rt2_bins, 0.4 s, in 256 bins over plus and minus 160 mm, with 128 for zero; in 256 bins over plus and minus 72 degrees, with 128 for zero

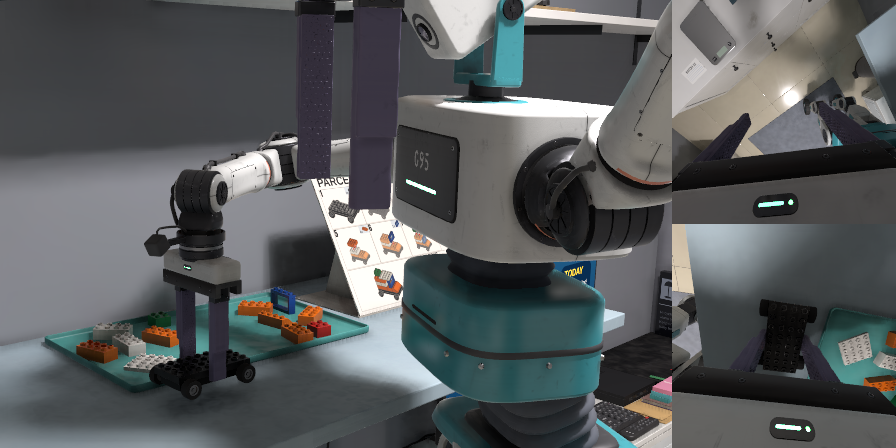R 380 -260 55, -1 0 -100, 49 -87 0, 63. L 372 427 428, 0 0 -100, 0 -100 0, 128. Base. Camera 537 1010 507, -26 -95 -18, -96 27 2

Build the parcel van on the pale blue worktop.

0 128 128 113 128 128 128 150 128 128 128 128 128 128 0 128 128 128
